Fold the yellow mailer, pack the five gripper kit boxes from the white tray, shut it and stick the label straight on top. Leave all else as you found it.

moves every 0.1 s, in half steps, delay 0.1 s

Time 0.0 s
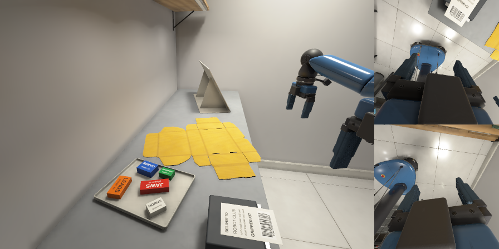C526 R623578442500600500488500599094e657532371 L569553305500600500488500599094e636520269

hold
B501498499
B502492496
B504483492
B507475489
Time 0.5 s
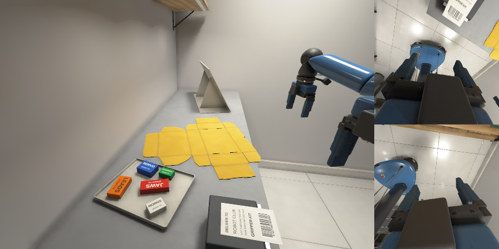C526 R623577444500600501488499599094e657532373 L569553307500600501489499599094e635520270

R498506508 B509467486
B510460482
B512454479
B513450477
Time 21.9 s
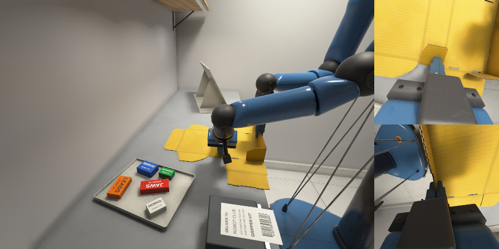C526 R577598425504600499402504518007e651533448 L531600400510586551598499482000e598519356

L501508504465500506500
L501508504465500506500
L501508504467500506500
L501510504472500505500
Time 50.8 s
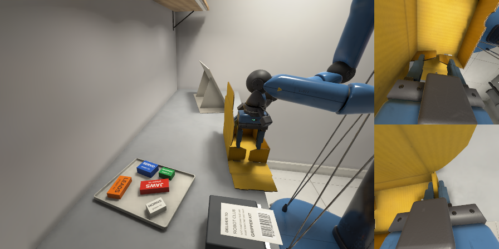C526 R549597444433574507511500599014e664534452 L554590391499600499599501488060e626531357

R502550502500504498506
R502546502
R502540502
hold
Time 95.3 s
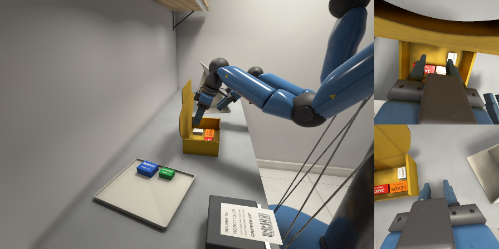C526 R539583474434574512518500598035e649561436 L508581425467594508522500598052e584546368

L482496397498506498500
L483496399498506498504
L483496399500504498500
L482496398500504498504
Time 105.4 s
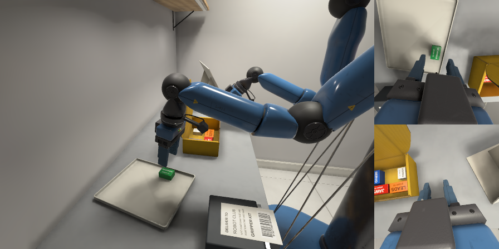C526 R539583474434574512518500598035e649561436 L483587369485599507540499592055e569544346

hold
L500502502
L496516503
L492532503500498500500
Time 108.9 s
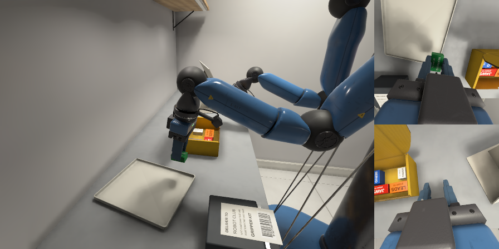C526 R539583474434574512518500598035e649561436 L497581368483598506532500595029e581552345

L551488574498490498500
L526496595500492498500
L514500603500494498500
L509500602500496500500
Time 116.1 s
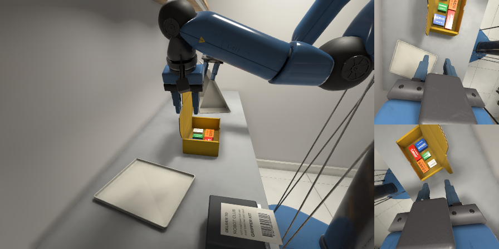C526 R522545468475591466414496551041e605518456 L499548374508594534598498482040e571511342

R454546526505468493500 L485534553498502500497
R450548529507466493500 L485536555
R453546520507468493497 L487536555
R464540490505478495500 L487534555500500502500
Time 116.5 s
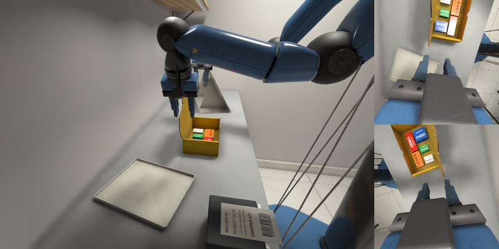C526 R512555473489593465405500530041e592510461 L496555385509594533598497481040e569509347

R477534459504488497496 L489534553
R486526452502494500500 L491526544
R491516459 L493520532
R496508476 L497510517
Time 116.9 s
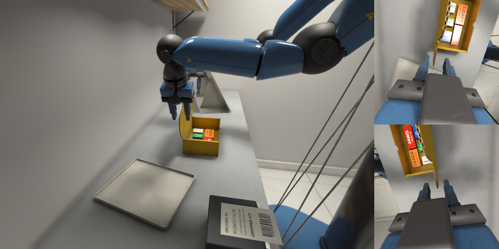C526 R506563467496594466402502519037e584504460 L494563396509594533598498481037e565505352

L499502506
hold
R502498500500500500464 L500498500500502500463
hold
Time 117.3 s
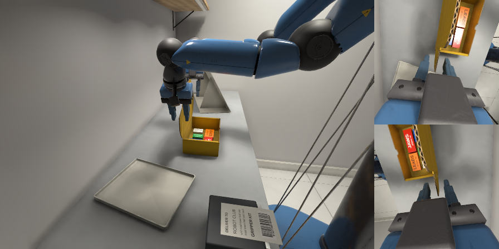C526 R506564464496594466402502519037e584505459 L493564399508594533598498481037e564504353

hold
R500500500
hold
hold
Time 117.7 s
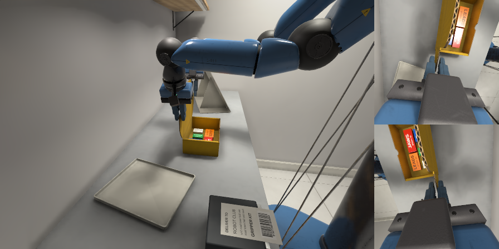C526 R506564464496594466402502519004e584505459 L493564399509594533598498480005e564504353

R502500500500502500500 L502500500500498500500
R504498499500514500500 L506500499500486500500
R508498499500526500500 L508500499500474500500
R510498498500532500500 L510500500500468500500
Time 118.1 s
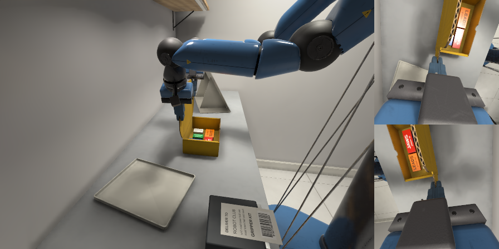C526 R506564464493594467403502526002e587507458 L494564398506594533599498487002e567506353

R511498496500534500500 L512500500500464500500
R511498494500536500500 L512500500500464500500
R509500494500538500500 L512500500498464500500
R509500494500536500500 L511500502498462500500
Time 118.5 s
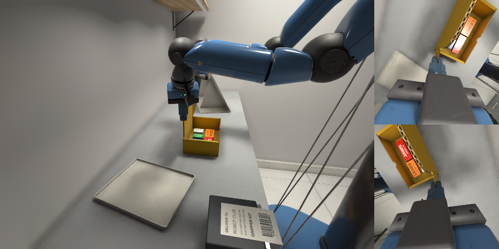C526 R508564463486594470412502547002e592512456 L496564398498594534599499510002e572510351

R509498494500536502500 L511500502500462500500
R509500492500536502500 L511500502500464500500
R507500493500536500500 L511500502498464500500
R507498493500538500500 L511500504498462500500
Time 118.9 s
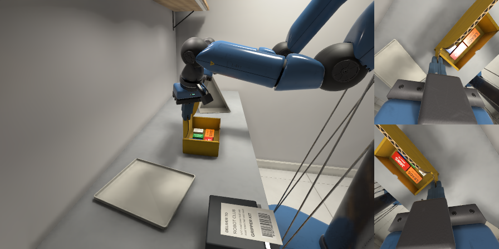C526 R510564462477594476428500570002e600516453 L498564399488594531593499538002e579515351

R507498493500538500500 L509500507500462500500
R507500491500536500500 L509500505500464500500
R505500491500536500500 L509500505500464500500
R505500491500536500500 L507500507500464500500
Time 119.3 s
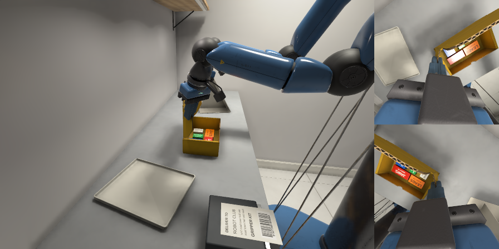C526 R511564460470594484454500589002e606520449 L500564400478594526576500565002e586518351

R505500491500536500500 L507500507500464500500
R507500491500536502500 L508500509500464500500
R507500491500536502500 L510500509500464502500
R508502488499536506500 L511502506501464506500
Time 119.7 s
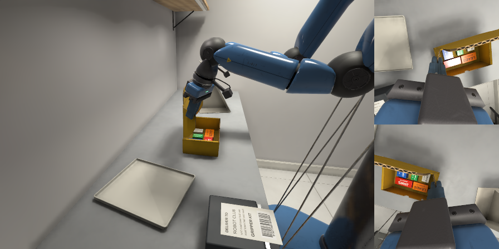C526 R512564458466594494480500598002e610521446 L502564402471594519555500584002e589519352

R510502488500534512500 L513504506504464510500
R512504488500534514500 L515504506504466511500
R510504490500534512500 L515504506504466511500
R510504490498534513500 L513504506506466511500
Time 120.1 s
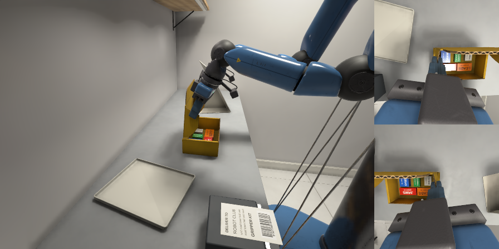C526 R514565456459591503504499600002e617524443 L504565403461591513533501594002e594520352

R510504490498532514500 L513506506506468513500
R513508492499526518500 L515508506507472517500
R517510493500520524500 L518510501508480523500
R523514494503510530500 L524516498509490529500
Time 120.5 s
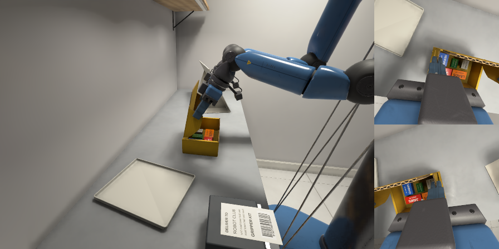C526 R516566453450586513527502596002e625525441 L507566405449586506510499600002e600522351

R526518496506504534500 L528518495508496533500
R526520496506502535500 L527522493506498535500
R526522496506500535500 L523524494506500535500
R522526498506500535500 L521526494506500535500
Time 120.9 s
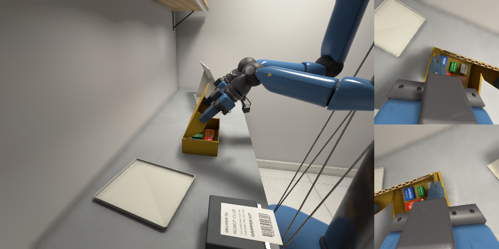C526 R521570452431570518531506595002e642527440 L513570404429570508506494600002e611526343

R520526499506502535500 L519528495506498535500
R518524499505502530500 L515526495505498530500
R514520500504500526500 L513522494504500524500
R508514499503500518500 L510516496503500518500
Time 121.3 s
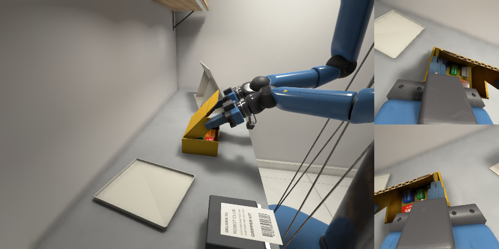C526 R526575451415549521529509595002e653526440 L517575404414549511508491599002e618526338

R504508499501500508500 L506510497
L502504498500498502500
R500500500
L500502498500500500500
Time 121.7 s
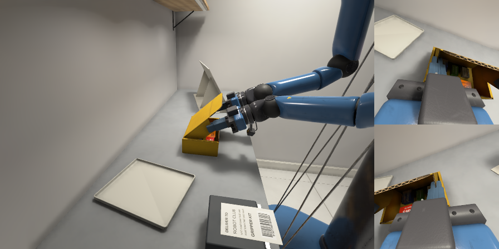C526 R527577451411541521527510596002e654525440 L518577403410541512509491599002e618526337

hold
hold
L504498497498502500515
L511496496496504501522
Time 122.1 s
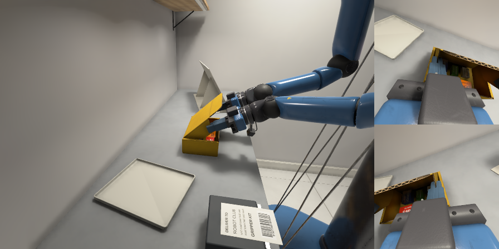C526 R527577451411541521527510596002e654525440 L518577403410541513509491599002e618526337

L535484492494504501500
L553472491498506498521
L544474486512504486500
L524480484526502473500
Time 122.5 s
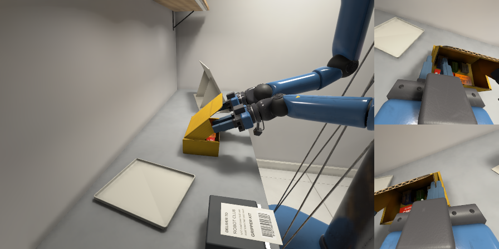C526 R527577451411541521527510596002e654525440 L525574401410542514513494599025e623526331

L506486485533502466500
L495488485536500463505
L491488485538500463500
L494490487538500463500
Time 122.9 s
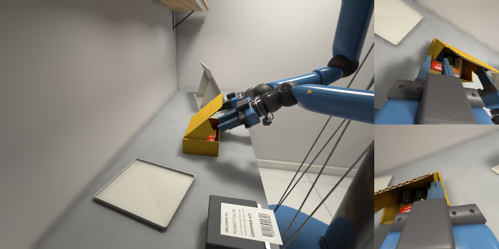C526 R527577451411541521528510596002e654525440 L527570398423558527509469595030e629526326

L494488487538500463500
L494488487538502461504
L494490489538502461500
L494490489536500463500
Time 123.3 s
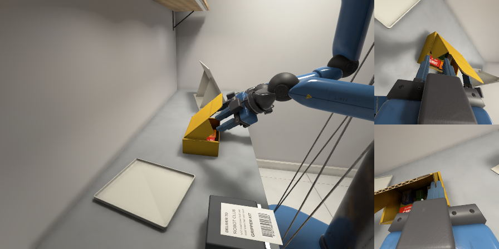C526 R527577451411541521528510596002e654525440 L526568394441567545496442581034e630526329

L494490487536500463500
L494488487538502463504
L492488487538502463500
L492490487536500461500
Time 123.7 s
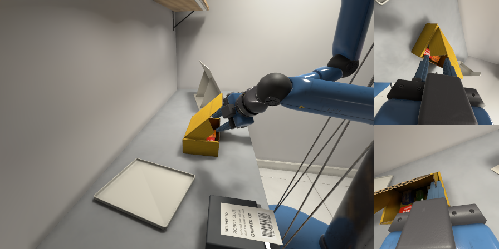C526 R527577451411541521527510596002e654525440 L525566391461565565477425562038e625526333

L494490487536500461500
L494488487538500463504
L493488485538500463500
L492492487536502463500
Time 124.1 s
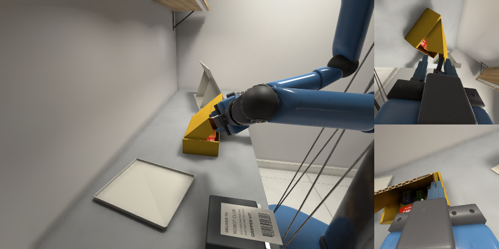C526 R527577451411541521527510596002e654525440 L523563388479553582455420540042e615526334

L486502502531502466500
L479514520526500473500
L475526541516500485500
L473534555
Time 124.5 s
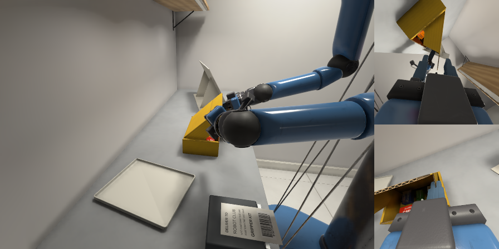C526 R527577451411541521528510596002e654525440 L520564389491535593435427521042e603525334

L480528558
L487518555498500500497
L492514548
L493510540
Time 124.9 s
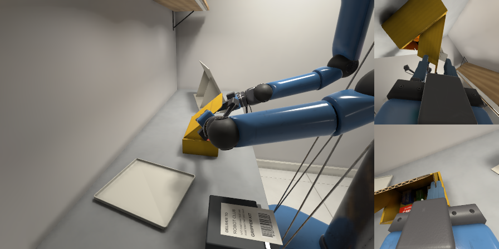C526 R527577451411541521527510596002e654525440 L515570401492533594434428520042e595523337

L494504525
L497500509500498500460
hold
hold
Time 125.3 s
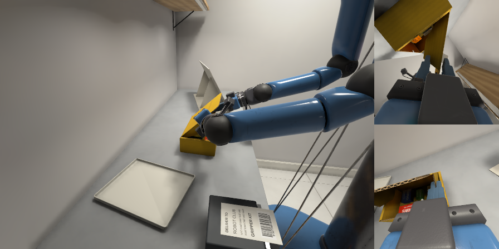C526 R527577452412541523529509595002e654525440 L514571407492534594434428520026e592522339

hold
hold
hold
R502500498498498498514
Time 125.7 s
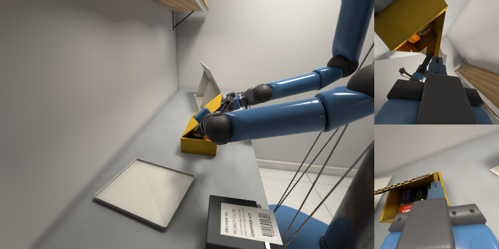C526 R527577451411540523528509596002e654525440 L514570407491533594434428519004e592522339

R504500497500496498500
R511498496500496498522
R533488492502494498500
R551478489504492497510
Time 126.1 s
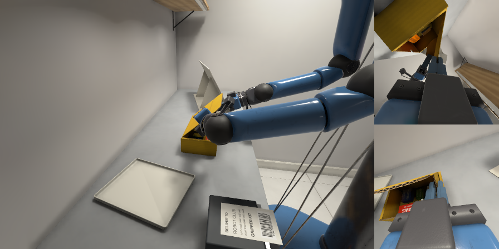C526 R529576451411541521527507596016e655525440 L514570407492533594434427519003e592522339

R545468490502496489500
R528462487498496478500
R518460485497496472489
R509452484496496464500
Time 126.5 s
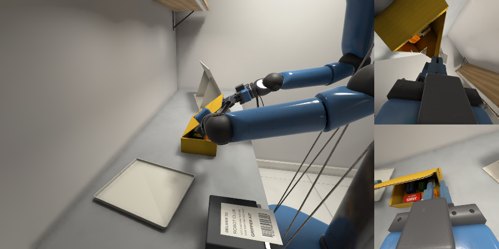C526 R537568449416550518524504597013e665523441 L514570407491533594434427520003e592522339

R501444484494494454495
R497442480492494451500
R494442479492496451495
R492444467494496454500
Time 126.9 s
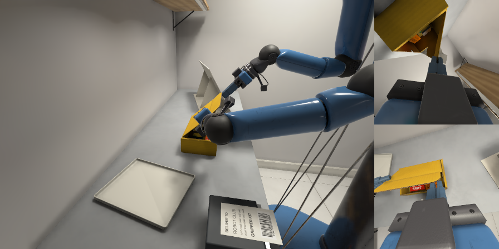C526 R538557445436576512521502598000e657525441 L514570407491533594434428519003e592522339

R490450451495496458500
R482470432497498470500
R477490415499500484500
R476502407
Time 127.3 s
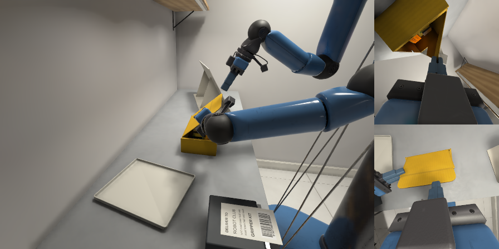C526 R536548432457590508518500598000e635526439 L514570407491533594434427520003e593522339

R477506411
R482506430
R486504454
R492502477
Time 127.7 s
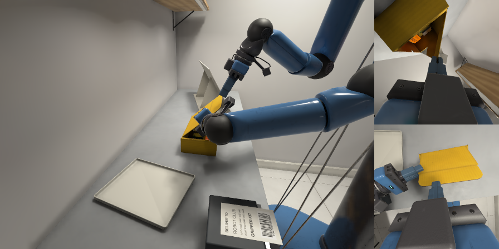C526 R531549415459591508518499598000e626525435 L514570407491533594434427520003e592522339

hold
hold
hold
hold
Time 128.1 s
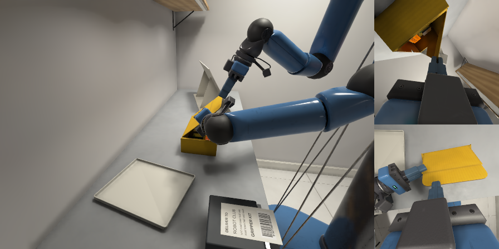C526 R531549413459591508518500598000e625525434 L514570407491533594434427520003e593522339

hold
R498498498
hold
R498500500
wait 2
R496508501500502500500
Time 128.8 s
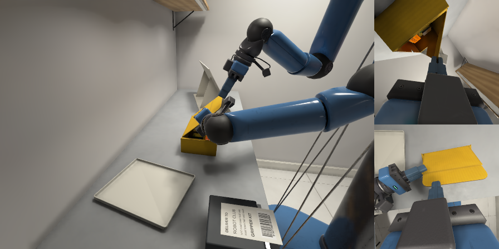C526 R530549413458591508518500598000e625525434 L514570407491533594434427520003e593522339

R492516501
R490522502500502500500
R492526501500504500500
R506534499
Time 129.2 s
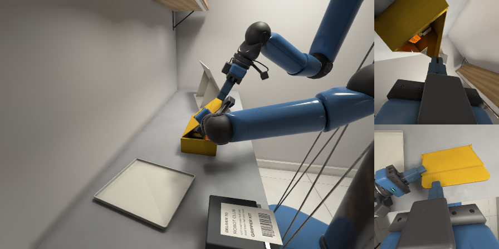C526 R529552413459591508519500598000e624525434 L514570407491533594434427520003e593522339

R522542496
R520554497
R512562498
R500564500 L502502500502500498500
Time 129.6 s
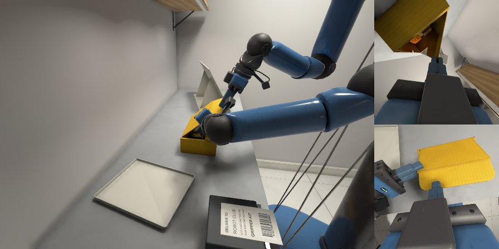C526 R532561413459591509521500598000e629526436 L514571407491534594435427520004e593522339

R490564502 L504504499502500500500
R480560503 L508510499503502506500
R477556506 L511516496504502513500
R475548506 L513520496505500517500
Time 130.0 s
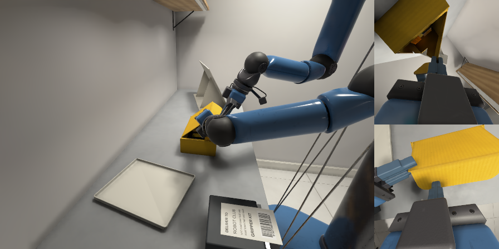C526 R531574413459591509521500598000e630526436 L515572407489532594438424519004e594522339

R475540506 L515524495504502522500
R486536502 L517530495505502528500
R498532500 L520534497507502529500
R506520499 L518534497505502530500
